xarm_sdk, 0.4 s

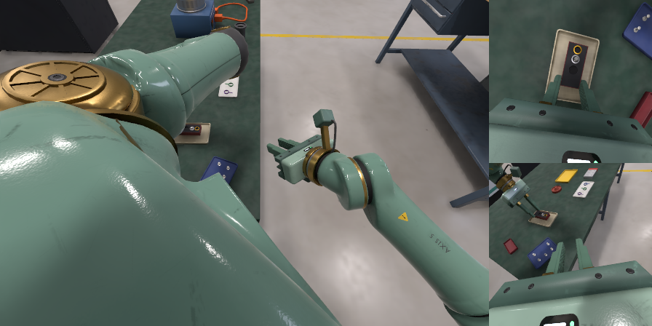R 349 233 155, 7 84 -53, 100 -9 -1, 22. L 207 547 39, 33 -26 -91, -62 -79 1, 35. Camera 118 55 532, 32 42 -85, 80 -60 0
right.set_servo_cartesian([348.9, 233.5, 155.4, -179.4, -57.7, 84.2])
right.set_gripper_position(172)
left.set_servo_cartesian([207.5, 547.0, 39.0, 179.6, -25.0, -37.8])
left.set_gripper_position(271)

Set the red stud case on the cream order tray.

right.set_servo_cartesian([349.0, 233.4, 155.3, -179.4, -57.7, 84.2])
left.set_servo_cartesian([207.5, 545.6, 25.9, 179.6, -25.0, -37.8])
left.set_gripper_position(0)
